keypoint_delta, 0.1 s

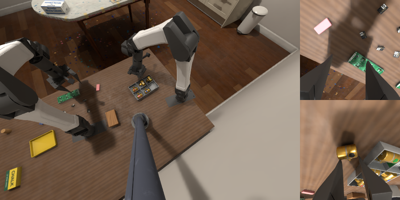R -73 598 425, -12 95 -28, 93 1 -37, 37. L -448 527 290, 3 100 -2, -61 0 -79, 75. Camera 619, 0 93 36, 100 0 0

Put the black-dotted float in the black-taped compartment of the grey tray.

R501501500526500490474499510 L500500500500500500500500500
